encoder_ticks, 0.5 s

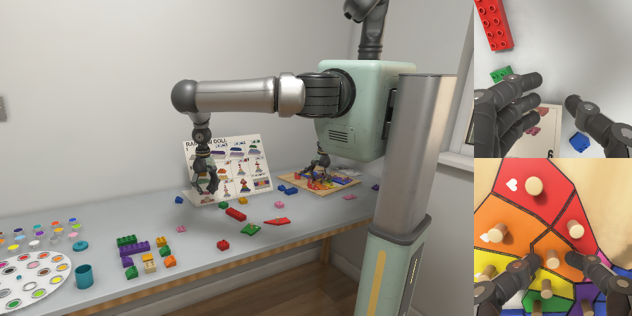R joints 64 75 -95 104 -58 -17 110, 417 -437 36, 8 -2 -100, 99 10 7, 24, tips 0 -22 145, 23 98 133, 0 20 147, -23 96 135. L joints 87 35 -107 86 -69 2 36, 561 205 111, -2 -6 -100, 26 96 -7, 24, tips 0 22 145, 23 -20 146, 0 -20 147, -23 -20 147. Torso joints 783. Base. Camera -341 912 608, 68 -67 -30, -69 -72 3
2773,2897,968,3234,1387,1860,3297,24,0,-22,145,23,98,133,0,20,147,-23,96,135,3043,2448,825,3028,1268,2072,2461,24,0,22,145,23,-20,146,0,-20,147,-23,-20,147,783,0,0,2048

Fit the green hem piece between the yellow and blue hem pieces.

2805,2922,997,3281,1323,1871,3322,24,0,-21,145,23,103,129,0,20,147,-23,102,129,3043,2449,825,3028,1268,2072,2461,24,0,21,145,23,-20,146,0,-20,147,-23,-19,146,783,0,0,2048
